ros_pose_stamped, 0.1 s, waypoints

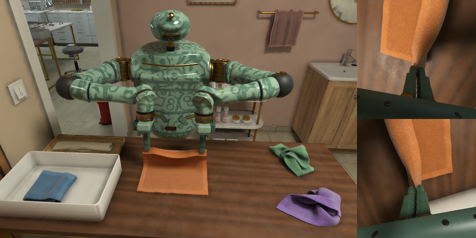R 418 -71 111, 17 1 -99, 99 0 17, 4. L 418 149 111, 17 0 -99, -99 -1 -17, 4. Base. Camera 1153 99 686, -86 -5 -51, -6 100 0
right_pose: {position: {x: 0.4179, y: -0.0709, z: 0.1113}, orientation: {x: 0.703, y: 0.706, z: 0.061, w: 0.058}}
right_gripper: {position: 0.0043}
left_pose: {position: {x: 0.4185, y: 0.1491, z: 0.1105}, orientation: {x: -0.707, y: 0.702, z: -0.060, w: 0.060}}
left_gripper: {position: 0.0042}
base: {forward: 0.0000, left: 0.0000, turn_left: 0.000}

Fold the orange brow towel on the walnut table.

right_pose: {position: {x: 0.4783, y: -0.0723, z: 0.0724}, orientation: {x: 0.691, y: 0.694, z: 0.143, w: 0.144}}
right_gripper: {position: 0.0037}
left_pose: {position: {x: 0.4790, y: 0.1492, z: 0.0722}, orientation: {x: -0.696, y: 0.687, z: -0.147, w: 0.144}}
left_gripper: {position: 0.0036}
base: {forward: 0.0000, left: -0.0001, turn_left: 0.000}
